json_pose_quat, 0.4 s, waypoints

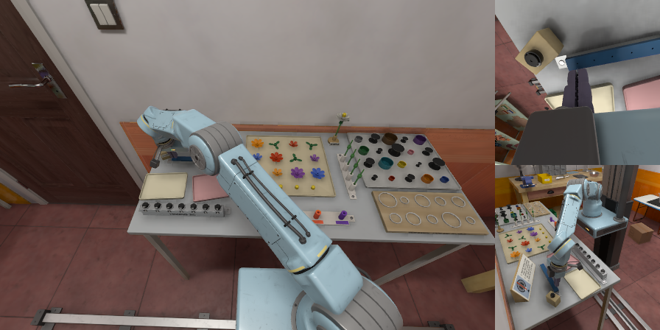R 589 490 51, 17 -1 -99, -2 -100 0, 2. Base. Camera 16 186 698, 63 1 -77, 2 -100 0
{"arm": {"position": [0.589, 0.490, 0.051], "rotation": [0.003, 0.996, -0.009, 0.086], "gripper": 0.002}, "base": [0.000, 0.000, 0.000]}

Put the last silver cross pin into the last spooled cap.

{"arm": {"position": [0.591, 0.489, 0.047], "gripper": 0.000}}
